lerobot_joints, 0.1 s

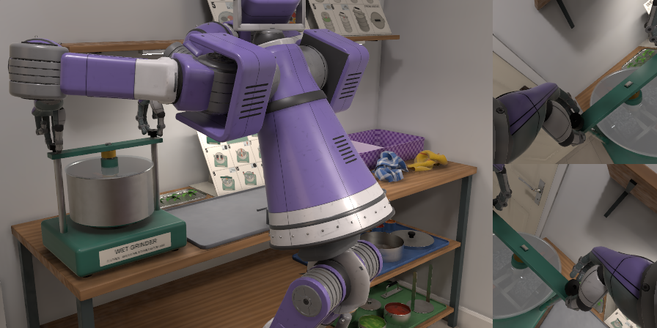R joints 130 27 -109 118 64 -76 99, 470 -21 315, 0 0 -100, 100 -3 0, 36, tips 12 20 124, 24 71 125, 5 71 125, -10 43 56. L joints 125 64 -106 108 79 -53 29, 526 241 313, -1 0 -100, -94 33 1, 38, tips 15 -20 125, 24 -73 126, 6 -73 125, -10 -42 61. Torso joints 481. Base. Camera -653 978 610, 60 -76 -26, -78 -62 0
{"right_j1.pos": 130.5, "right_j2.pos": 26.7, "right_j3.pos": -108.8, "right_j4.pos": 118.4, "right_j5.pos": 64.3, "right_j6.pos": -76.3, "right_j7.pos": 99.1, "right_grip.pos": 37, "right_thumb_x.pos": 12.3, "right_thumb_y.pos": 20.3, "right_thumb_z.pos": 124.2, "right_index_x.pos": 23.8, "right_index_y.pos": 70.6, "right_index_z.pos": 125.0, "right_middle_x.pos": 5.4, "right_middle_y.pos": 71.3, "right_middle_z.pos": 124.8, "right_ring_x.pos": -9.8, "right_ring_y.pos": 43.1, "right_ring_z.pos": 56.1, "left_j1.pos": 125.4, "left_j2.pos": 64.3, "left_j3.pos": -106.3, "left_j4.pos": 107.7, "left_j5.pos": 79.3, "left_j6.pos": -53.2, "left_j7.pos": 29.1, "left_grip.pos": 39, "left_thumb_x.pos": 14.5, "left_thumb_y.pos": -20.2, "left_thumb_z.pos": 124.7, "left_index_x.pos": 23.7, "left_index_y.pos": -73.3, "left_index_z.pos": 125.7, "left_middle_x.pos": 6.2, "left_middle_y.pos": -72.8, "left_middle_z.pos": 125.5, "left_ring_x.pos": -9.8, "left_ring_y.pos": -41.7, "left_ring_z.pos": 61.5, "t1.pos": 480.6, "forward.pos": 0.0, "left.pos": 0.0, "turn_left.pos": 0.0}

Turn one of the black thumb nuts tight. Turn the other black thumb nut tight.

{"right_j1.pos": 130.3, "right_j2.pos": 34.4, "right_j3.pos": -109.6, "right_j4.pos": 119.3, "right_j5.pos": 64.9, "right_j6.pos": -59.6, "right_j7.pos": 73.0, "right_grip.pos": 38, "right_thumb_x.pos": 14.3, "right_thumb_y.pos": 20.4, "right_thumb_z.pos": 124.2, "right_index_x.pos": 23.8, "right_index_y.pos": 72.5, "right_index_z.pos": 125.0, "right_middle_x.pos": 6.4, "right_middle_y.pos": 72.2, "right_middle_z.pos": 124.8, "right_ring_x.pos": -9.8, "right_ring_y.pos": 42.6, "right_ring_z.pos": 60.4, "left_j1.pos": 123.8, "left_j2.pos": 60.8, "left_j3.pos": -103.7, "left_j4.pos": 112.6, "left_j5.pos": 63.5, "left_j6.pos": -67.1, "left_j7.pos": 63.2, "left_grip.pos": 39, "left_thumb_x.pos": 14.5, "left_thumb_y.pos": -21.2, "left_thumb_z.pos": 124.7, "left_index_x.pos": 23.7, "left_index_y.pos": -73.0, "left_index_z.pos": 125.7, "left_middle_x.pos": 6.2, "left_middle_y.pos": -72.9, "left_middle_z.pos": 125.4, "left_ring_x.pos": -9.8, "left_ring_y.pos": -41.1, "left_ring_z.pos": 65.3, "t1.pos": 480.2, "forward.pos": 0.0, "left.pos": -0.2, "turn_left.pos": 0.0}
